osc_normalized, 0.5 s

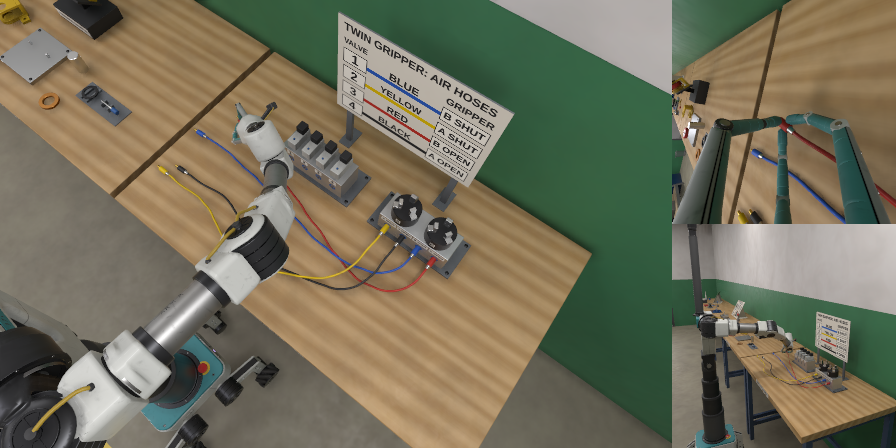R 708 252 930, 25 70 -67, -23 -63 -75, 11, tips 0 -11 198, 11 4 198, -12 4 198. Camera 319 -464 1998, 29 25 -92, 67 -74 1

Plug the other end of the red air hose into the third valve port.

[-0.139, -0.494, 0.153, 0.004, -0.020, -0.528, 1.00, 0.000, 0.000, 0.000, 0.000, 0.000, 0.000, 0.000, 0.000, 0.000]
